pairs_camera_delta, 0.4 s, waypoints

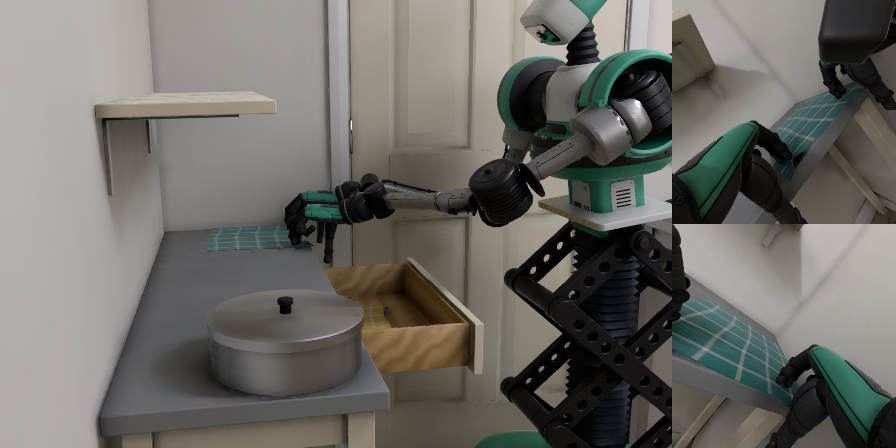R -104 10 1823, -53 82 23, -85 -53 -4, 71, tips 6 -23 118, 21 61 126, 4 65 127, -10 42 60, -22 41 54. L -76 45 1648, -48 81 33, 81 56 -19, 70, tips 10 22 118, 21 -61 126, 4 -64 127, -10 -40 66, -21 -39 60. Base. Camera 1211, -2 -98 -21

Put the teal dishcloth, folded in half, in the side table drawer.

R: position x=+14 y=+3 z=+2 rotation rx=+0.1 ry=-0.2 rz=+2.2 grip=-4 thumb thumb_x=+0 thumb_y=+0 thumb_z=+0 index index_x=+0 index_y=-1 index_z=+0 middle middle_x=+0 middle_y=-5 middle_z=-2 ring ring_x=+0 ring_y=+0 ring_z=-1 little little_x=+0 little_y=+0 little_z=+0 | L: position x=+13 y=+3 z=+2 rotation rx=+1.5 ry=-0.6 rz=+2.8 grip=-3 thumb thumb_x=+0 thumb_y=+1 thumb_z=+0 index index_x=+0 index_y=+2 index_z=-1 middle middle_x=+0 middle_y=+4 middle_z=-1 ring ring_x=+0 ring_y=+0 ring_z=-1 little little_x=+0 little_y=+0 little_z=+0 | base forward=+0 left=+1 turn_left=+0.0
